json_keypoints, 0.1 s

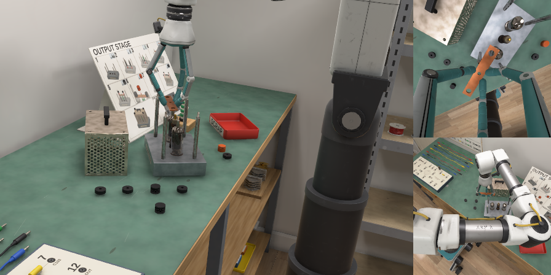R 429 -180 202, 0 0 -100, -86 -52 0, 19, tips 0 -21 199, 10 8 198, -11 8 197. Base. Camera 8 906 560, 27 -89 -36, -94 -32 9
{"arm": {"points": [429.2, -179.6, 322.5, 445.8, -170.0, 202.5, 412.8, -189.9, 202.5], "thumb": [0.0, -20.5, 199.1], "index": [10.0, 7.7, 198.0], "middle": [-11.2, 8.0, 197.4]}, "base": [0.0, 0.0, 0.000]}

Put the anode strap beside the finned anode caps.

{"arm": {"points": [411.5, -113.9, 322.8, 420.8, -108.4, 202.7, 402.1, -119.9, 202.8], "thumb": [0.0, -10.1, 196.1], "index": [3.1, 1.3, 195.2], "middle": [-4.5, 3.3, 194.8]}, "base": [0.0, -0.2, 0.000]}
